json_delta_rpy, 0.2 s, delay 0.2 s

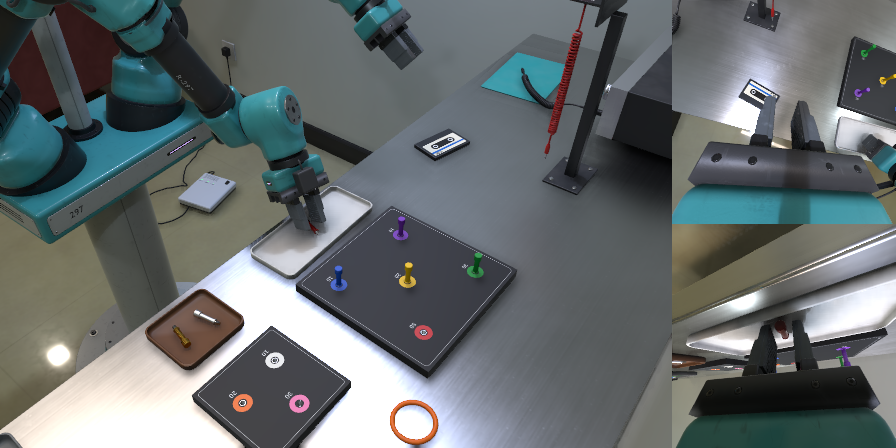R 622 10 874, 45 -13 -88, 29 96 0, 23. L 628 317 1057, 75 5 -66, 7 -100 1, 23. Camera 1122 -577 1543, -45 60 -66, 81 59 -2

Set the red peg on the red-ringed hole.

{"right": {"grip": 0.00}}
